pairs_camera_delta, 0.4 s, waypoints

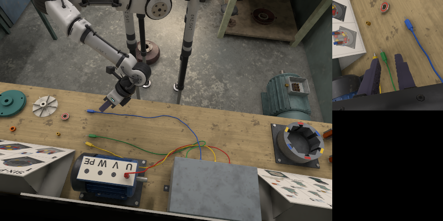R -242 -16 807, -69 48 54, 27 -52 81, 25. Camera 854, 4 -46 -89

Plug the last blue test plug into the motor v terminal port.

position x=-29 y=-15 z=+28 rotation rx=+20.3 ry=-4.4 rz=-4.7
